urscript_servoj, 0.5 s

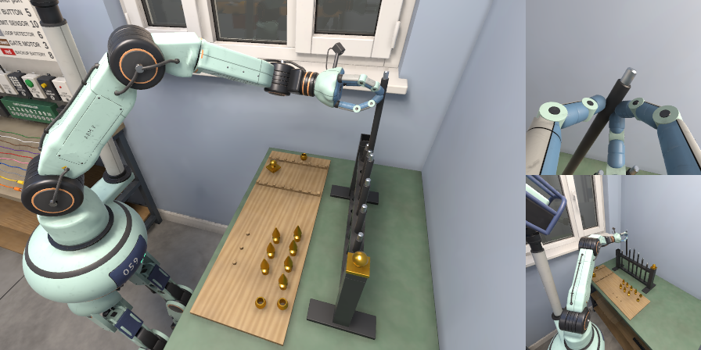R joints -42 37 76 -115 55 -146, 688 366 468, 99 -11 0, -11 -99 -1, 8, tips 0 -18 146, 7 7 142, -3 7 143. Torso joints 304. Base. Camera 646 -309 787, -27 69 -67, 95 32 -5
servoj([-0.7327, 0.6414, 1.3218, -2.0104, 0.9624, -2.5499])
rq_move(241)
set_thumb([0.000, -0.018, 0.146])
set_index([0.007, 0.007, 0.142])
set_middle([-0.003, 0.007, 0.143])
set_torso([0.304])
set_base([0.000, 0.000, 0.0000])

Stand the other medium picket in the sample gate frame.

servoj([-0.7335, 0.6457, 1.3259, -1.9910, 0.9532, -2.5258])
rq_move(255)
set_thumb([0.000, 0.003, 0.135])
set_index([-0.009, -0.005, 0.130])
set_middle([0.014, -0.008, 0.128])
